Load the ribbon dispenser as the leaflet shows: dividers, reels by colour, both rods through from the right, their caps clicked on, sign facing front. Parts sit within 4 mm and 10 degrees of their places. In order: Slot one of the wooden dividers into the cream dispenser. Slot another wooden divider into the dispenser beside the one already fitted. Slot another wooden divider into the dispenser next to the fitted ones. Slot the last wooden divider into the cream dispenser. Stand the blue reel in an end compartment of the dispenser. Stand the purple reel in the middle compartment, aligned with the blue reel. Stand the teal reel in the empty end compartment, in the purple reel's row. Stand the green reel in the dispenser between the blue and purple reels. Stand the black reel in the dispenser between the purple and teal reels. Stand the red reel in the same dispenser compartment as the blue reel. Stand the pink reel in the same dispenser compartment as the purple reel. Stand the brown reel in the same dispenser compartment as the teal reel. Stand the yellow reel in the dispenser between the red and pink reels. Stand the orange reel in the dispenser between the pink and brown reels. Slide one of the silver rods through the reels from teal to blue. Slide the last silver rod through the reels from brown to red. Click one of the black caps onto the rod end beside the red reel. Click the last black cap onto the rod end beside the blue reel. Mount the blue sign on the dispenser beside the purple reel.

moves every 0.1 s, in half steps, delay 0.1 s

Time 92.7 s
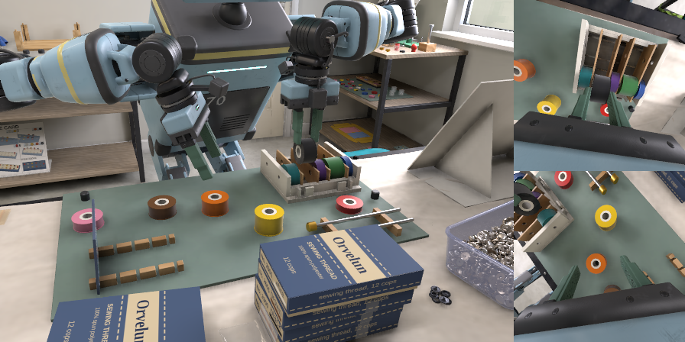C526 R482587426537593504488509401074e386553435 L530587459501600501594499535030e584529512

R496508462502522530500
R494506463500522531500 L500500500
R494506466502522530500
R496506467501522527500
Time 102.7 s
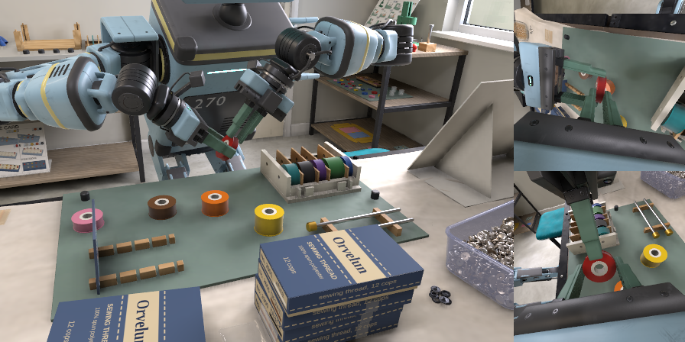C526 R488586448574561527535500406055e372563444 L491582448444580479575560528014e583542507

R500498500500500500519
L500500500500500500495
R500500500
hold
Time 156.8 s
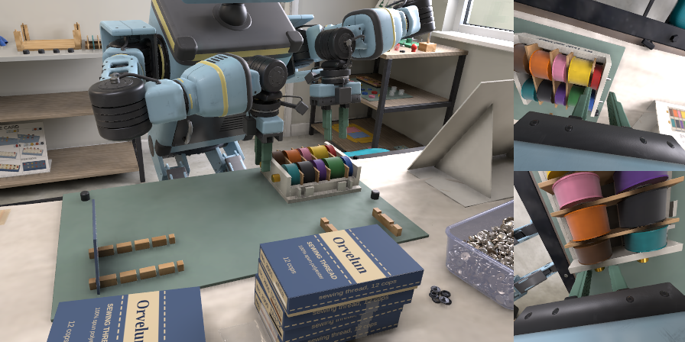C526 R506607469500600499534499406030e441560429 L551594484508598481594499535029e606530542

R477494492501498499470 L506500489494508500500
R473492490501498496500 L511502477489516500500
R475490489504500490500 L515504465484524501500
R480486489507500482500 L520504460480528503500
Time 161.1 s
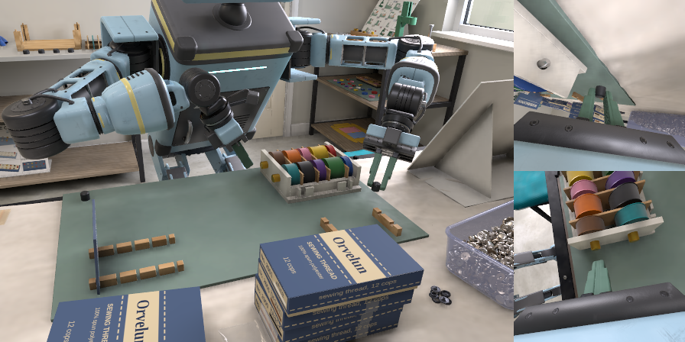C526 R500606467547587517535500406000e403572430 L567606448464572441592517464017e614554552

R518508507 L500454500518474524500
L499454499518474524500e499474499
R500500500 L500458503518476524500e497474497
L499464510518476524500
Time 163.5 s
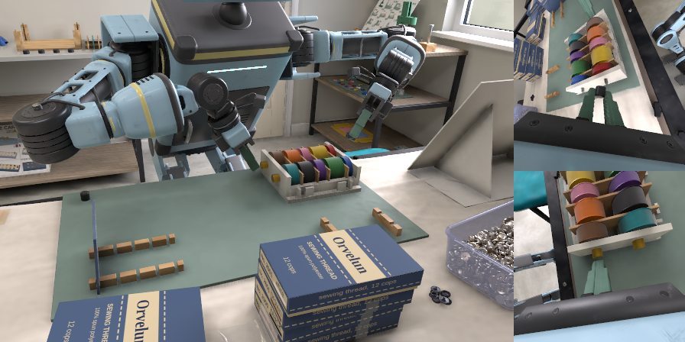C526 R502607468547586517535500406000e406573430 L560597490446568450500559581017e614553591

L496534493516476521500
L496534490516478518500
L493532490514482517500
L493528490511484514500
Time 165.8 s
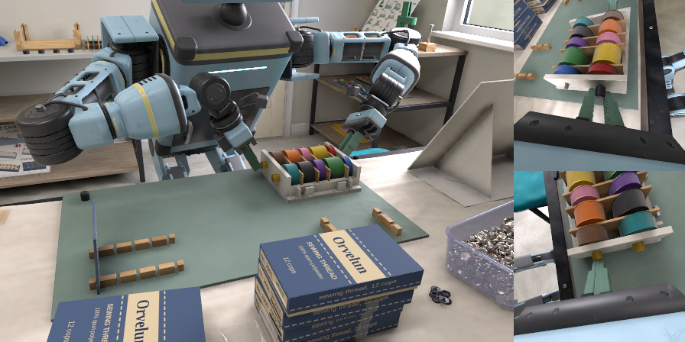C526 R503607468547587517535500406000e408573430 L554608486444565449469541586017e615554583

R514498506 L482498496
R518498507 L479498493
L479500493
L484500496
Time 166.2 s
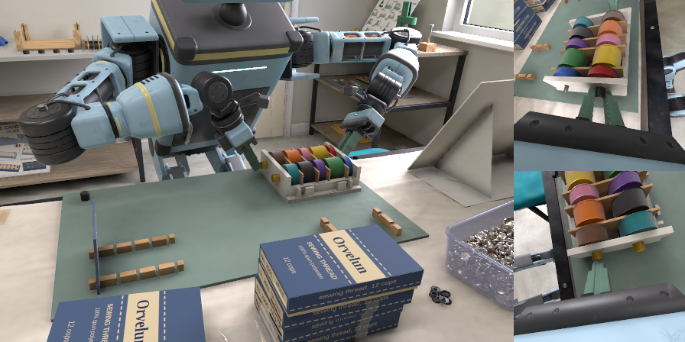C526 R503607468545588516535500406000e409573429 L553608486445566449469541586017e615554582

R507498504 L494500500
R499498501 L503500503
R493500499 L508502503
R490502496 L513500504
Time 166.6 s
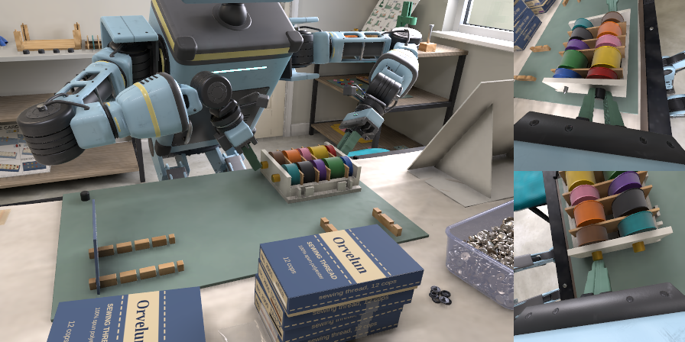C526 R503607468547587517535500406000e407573430 L553608486444565449469541586017e615555583

hold
R499500501
hold
R500500500
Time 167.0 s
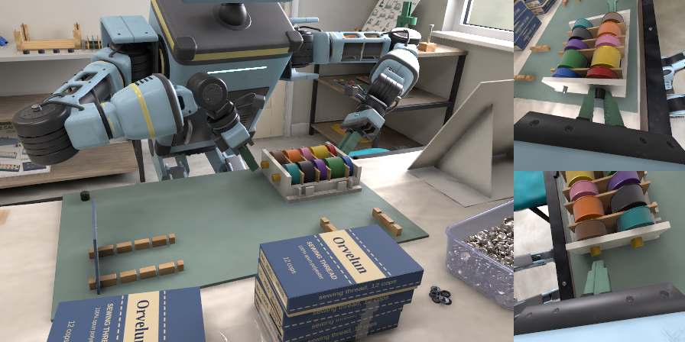C526 R502607468547586517535500406000e406573430 L554608487443565449469541586017e615555583

hold
R494500497 L506500500
R487500496 L503500500500498500515
R490500496
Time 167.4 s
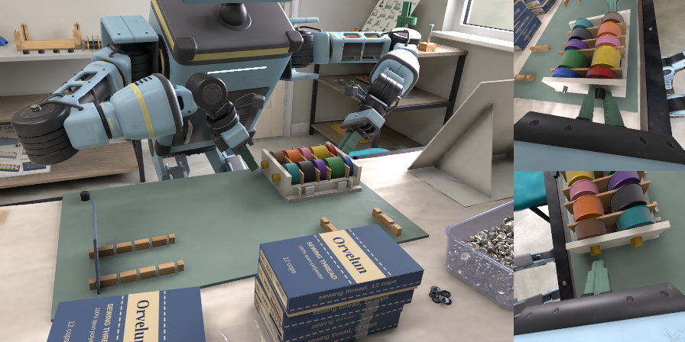C526 R501607467547587517535500406000e404573430 L554608486444565449469541586017e615555583

hold
R500500500
R497500500 L500498500
R487500496 L504488507
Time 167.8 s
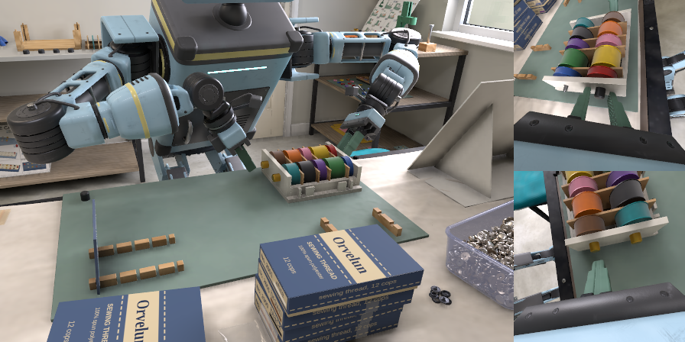C526 R500607467547587517535500406000e403573431 L554608487444565448468541586032e615555584

R480500492 L509476514
R483498494 L513466516501504496500
R489498497 L514460511503508492500
L516454501504512487500
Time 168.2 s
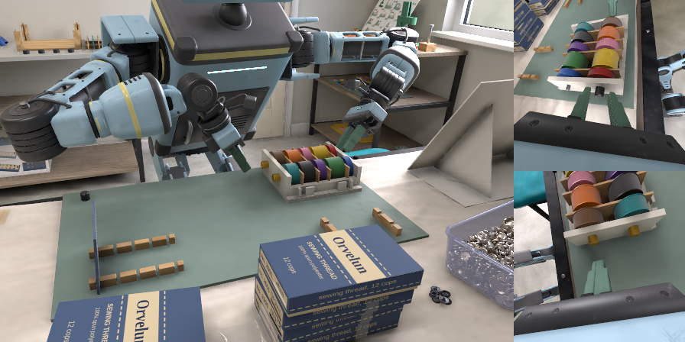C526 R497606466547586517535500406000e399573432 L556602489444566450471541586032e615553588

L516454496506516483500e504472479
L511464494506514483500e501472479
L508476497503508489500e500480486
L503490500503504494500
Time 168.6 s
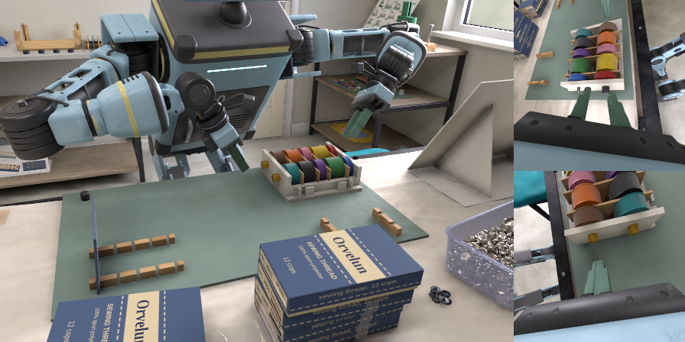C526 R496607466547587517535500406000e398572432 L559594489448574457484541590032e615549584

hold
hold
L501500499
B500500499
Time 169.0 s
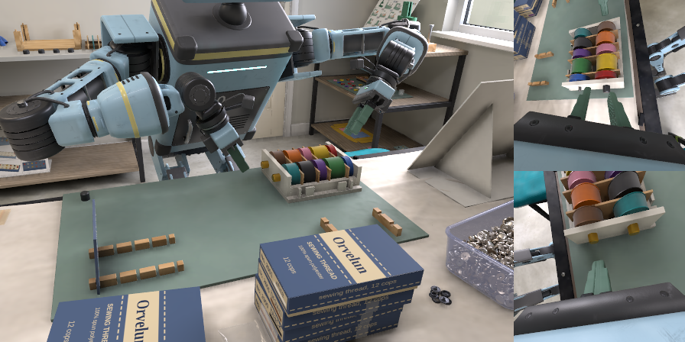C526 R496606466547587517535500406000e398572432 L559592489448575459486540590032e615548584

L500500500 B500500491
B500500477
B500500461
B500500447
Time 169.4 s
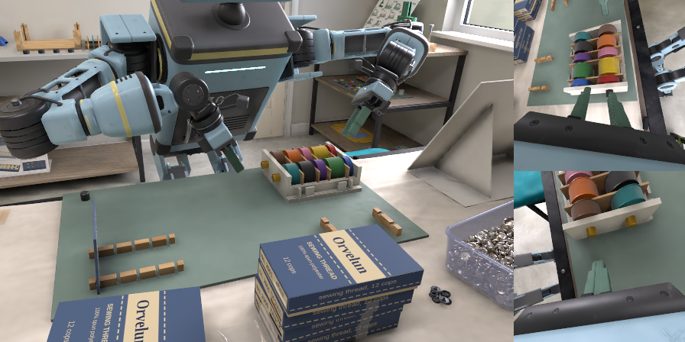C526 R490606464548587514529500404000e390572436 L555592483446575462491540591032e616548574

B500500437
B500500432
B500500431
B500500434
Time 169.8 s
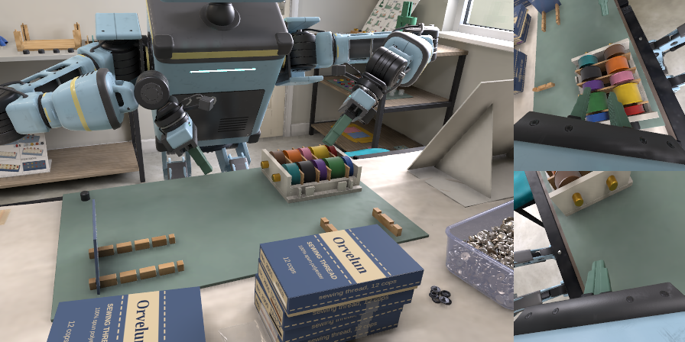C526 R471606461550586504509500400000e367572454 L538592467439575473510540591032e616548544

B500500441
R500500500 B500500452
B500500467
B500500483
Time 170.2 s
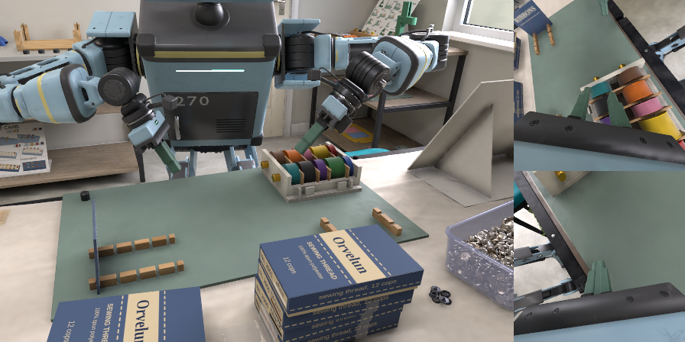C526 R456606462550586497494500400000e353572470 L523592458436575483523540589032e612548522

hold
hold
hold
hold
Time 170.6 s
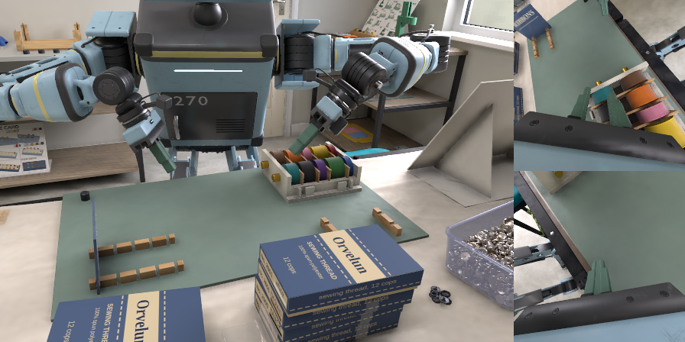C526 R455606462550587497494500400000e352572471 L522592457436575483524540588032e612548521

R499500499 L499500499500500500504
R489498494500498500500 L493500499497504500500
R473496485500494500500 L484500499493508499500
R449494469500490500500 L470500496487514499500
R428490456500486500500 L458500494482522499500
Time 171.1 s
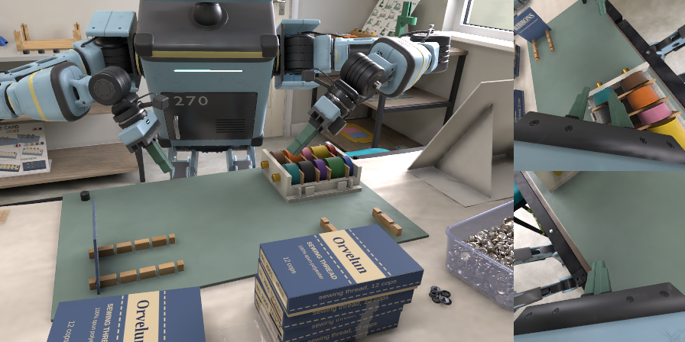C526 R451606460550587498497500400000e347571475 L520592457436575483528543586036e611547518

R414486448500484500500 L448502493477526497500
R407486447500482500500 L445502493475528497500
R404488444500482500500 L443500492475528497500
R404488444500482500500 L443500492475528497500e474488452
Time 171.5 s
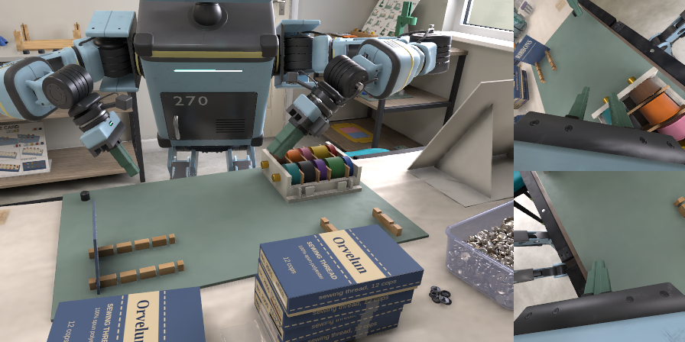C526 R435603450550586503507499400000e340568483 L510593455434573483542554573036e608547511

R405486442500482500500 L443500492475528497500e472486452
R405486442500480500500e493482507 L446500492475530497500
R405486442499480501500e497488503 L445500493475530497500
R406486444499482501500e504492493 L443500492473528499500
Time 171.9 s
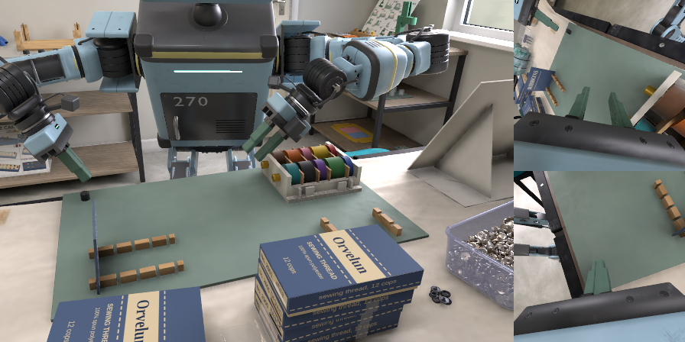C526 R415600437550586510521500402000e336566488 L498593454432572484557565550036e602544500

R418490452501484501500 L443502492475528497500
R432492461501486501500 L443502492475528497500
R456494473499490501500 L443500492475528497500
R477498486 L445500493475528497500
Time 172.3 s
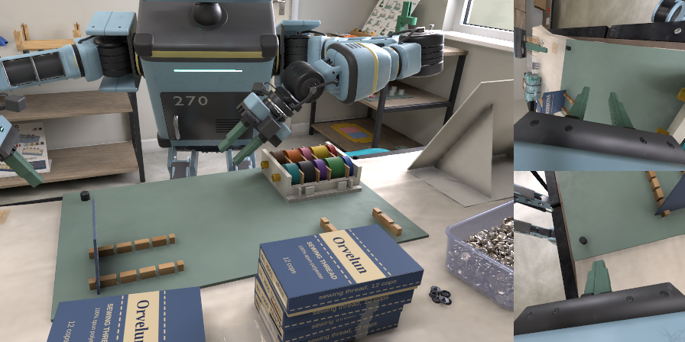C526 R395597425548586517533500406000e338564485 L484593451430570485568571519036e592544488

R491500494 L445500493473528499500
L445502493473528499500
L443504492475528497500e457500463
L443504492475528497500e453496465
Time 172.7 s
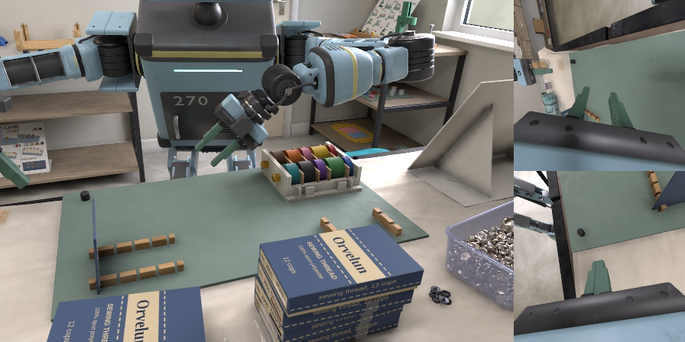C526 R393597424547587517535499406000e338564485 L472594450429569487570571490036e583545479

L443504492475528497500
L445504493475528497500
L446504492475528497500
L446502492475528497500
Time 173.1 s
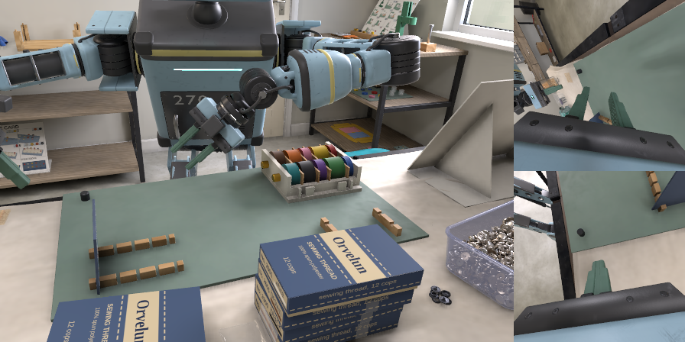C526 R394597424547587517534499406000e338564485 L460595448428568490566565462036e572546472

L445502493475528497500
L443504492475528497500e450504476
L443504492475528497500e446504478
L445502493475528497500e446506480
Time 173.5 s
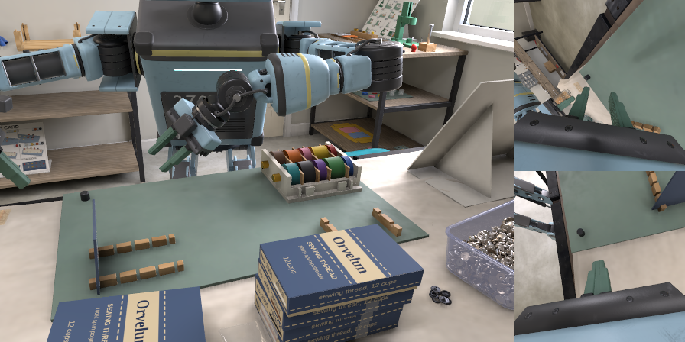C526 R394597424547587517534499406000e338565485 L448595446427568493557553437036e561548466

L445502493473528499500
L445504493475528497500
L443504492475528497500
L443502492475528497500
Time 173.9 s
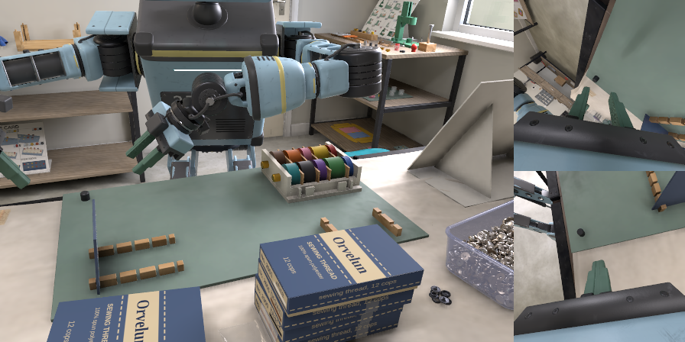C526 R394597424547587517534499406000e338564485 L436596444428569495542538418036e549550463

L445504493475528497500
L446504492473528499500e441510492
L446504492473528499500e443508495
L445504493475528497500e441508497
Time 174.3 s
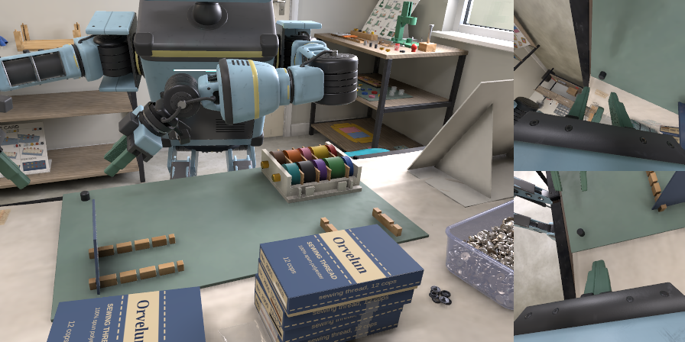C526 R394597424547587517534499406000e338564485 L424597442428569498522520405036e537553461

L448502493476526496500
L453502493477522497500
L466502494484516499500
L480502497490510499500
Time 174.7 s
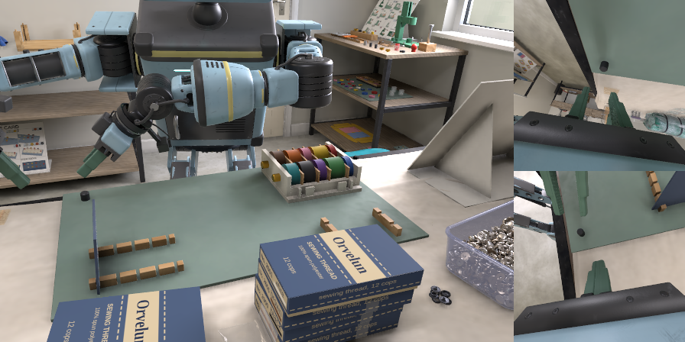C526 R393597424547587516534499406000e338564485 L413598441429571499504503400036e525555461

L492500497494504500500
L497500500499502501500
hold
hold
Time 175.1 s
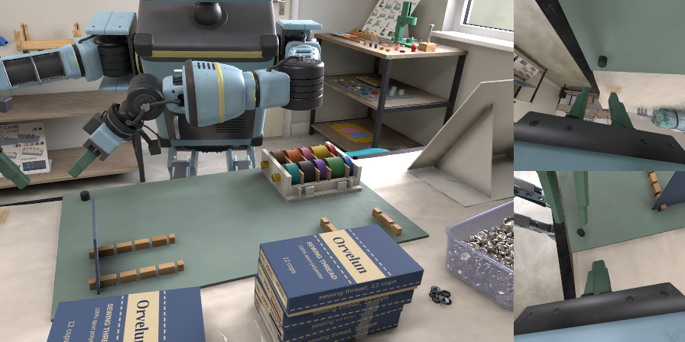C526 R394597424547587516534499406000e338564485 L411598440429571500500500400036e524556461

L500512500
L500524503
L500540506
L499552507
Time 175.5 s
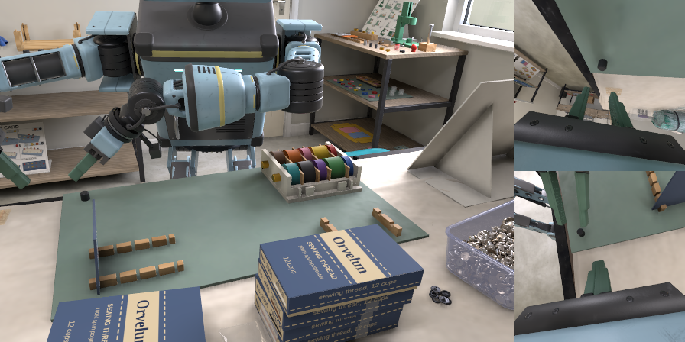C526 R394597424547587516534499406000e338564485 L411600441429571500501500400036e524557461

L500554506e494522500
L500544503
L500528500
L500516500500500500464
